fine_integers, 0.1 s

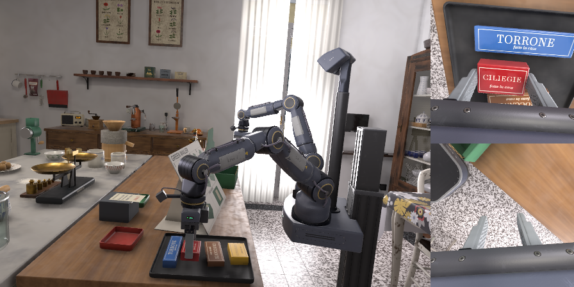R 464 -402 148, 0 0 -100, 86 -51 0, 45. L 411 677 48, 0 0 -100, 23 -97 0, 74. Base. Camera 158 1449 463, 25 -96 -15, -96 -26 6
46376,-40170,14795,-27253,-15554,-6,4515,41121,67692,4751,-31189,-3628,9,7372,0,0,0

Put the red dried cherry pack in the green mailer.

46355,-40191,14803,-27240,-15547,-23,4515,39285,66823,10735,-31174,-3636,-8,7159,9,11,0
